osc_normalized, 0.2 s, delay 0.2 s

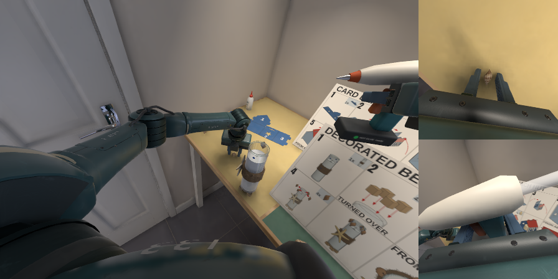R 539 -154 392, 87 23 -44, 26 -96 0, 55. L 601 156 16, 17 4 -98, 18 -98 0, 32. Base. Camera 104 36 566, 65 32 -69, 44 -90 0

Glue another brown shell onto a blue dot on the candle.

[0.000, 0.000, 0.000, 0.000, 0.000, 0.000, 0.04, 0.002, -0.001, 0.017, 0.000, 0.000, 0.000, 0.42, 0.000, 0.000, 0.000]
